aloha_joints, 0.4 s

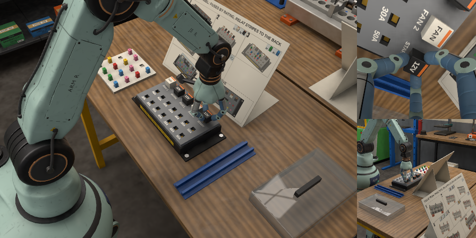R joints 13 22 110 3 40 -3, 433 -106 79, 1 -1 -100, 98 -20 1, 26, tips 0 -19 145, 19 10 146, -20 10 146. Torso joints 269. Base. Camera -138 -516 861, 48 45 -76, 68 -73 0
[0.231, 0.378, 1.923, 0.045, 0.693, -0.057, 0.18, 0.000, -0.019, 0.145, 0.019, 0.010, 0.146, -0.020, 0.010, 0.146, 0.269, 0.000, 0.000, 0.000]

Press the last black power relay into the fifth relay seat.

[0.230, 0.397, 1.924, 0.046, 0.675, -0.057, 0.08, 0.000, -0.008, 0.140, -0.001, 0.001, 0.136, 0.000, 0.002, 0.136, 0.269, 0.000, 0.000, 0.000]
